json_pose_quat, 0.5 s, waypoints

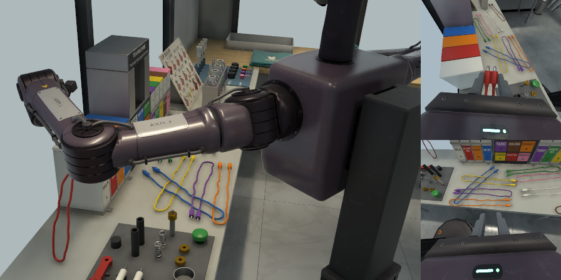R 441 -300 1026, 43 51 -75, 77 -64 0, 24. L 564 317 1080, 30 -70 -65, -92 -39 -1, 30. Base. Camera -462 821 1620, 66 -61 -44, -66 -75 5
{"right": {"position": [0.441, -0.300, 1.026], "rotation": [0.150, -0.847, -0.395, -0.323], "gripper": 0.024}, "left": {"position": [0.564, 0.317, 1.080], "rotation": [0.228, 0.758, -0.501, 0.350], "gripper": 0.030}, "base": [0.000, 0.000, 0.000]}

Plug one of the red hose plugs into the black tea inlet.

{"right": {"position": [0.441, -0.300, 1.025]}, "left": {"position": [0.603, 0.200, 1.192], "rotation": [0.240, 0.742, -0.522, 0.345], "gripper": 0.000}}
